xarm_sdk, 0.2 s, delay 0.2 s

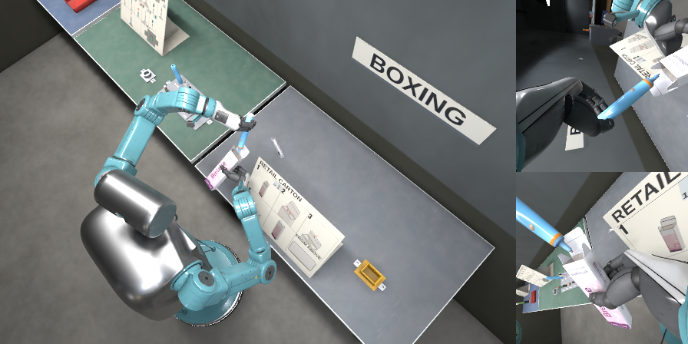R 427 50 1044, -9 99 -11, 70 -2 -71, 23, tips 16 27 125, 21 65 125, 4 65 125. L 563 57 1202, 67 -7 -74, -5 99 -14, 18, tips 16 -30 124, 21 -64 125, 4 -64 125. Base. Camera 233 -496 2217, 21 35 -91, 73 -68 -9
right.set_servo_cartesian([426.8, 50.1, 1043.9, -99.0, -43.6, 11.6])
right.set_gripper_position(207)
right.move_thumb(15.6, 26.8, 124.6)
right.move_index(21.0, 65.1, 125.1)
right.move_middle(4.0, 65.2, 125.4)
left.set_servo_cartesian([562.8, 57.3, 1201.9, -169.6, 41.3, -170.3])
left.set_gripper_position(163)
left.move_thumb(16.3, -30.3, 123.8)
left.move_index(20.7, -63.7, 125.0)
left.move_middle(4.4, -63.8, 124.8)
base.move(0.0, 0.0, 0.0)

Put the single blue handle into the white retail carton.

right.set_servo_cartesian([426.8, 50.3, 1043.9, -99.0, -43.6, 11.6])
right.set_gripper_position(79)
right.move_thumb(16.5, 33.3, 123.1)
right.move_index(21.0, 60.6, 123.9)
right.move_middle(4.0, 63.2, 124.9)
left.set_servo_cartesian([543.3, 54.1, 1169.1, -171.3, 38.5, -173.0])
left.set_gripper_position(34)
left.move_thumb(16.3, -43.3, 119.8)
left.move_index(21.1, -55.6, 122.6)
left.move_middle(4.7, -60.7, 123.5)
base.move(0.1, 0.0, 0.0)
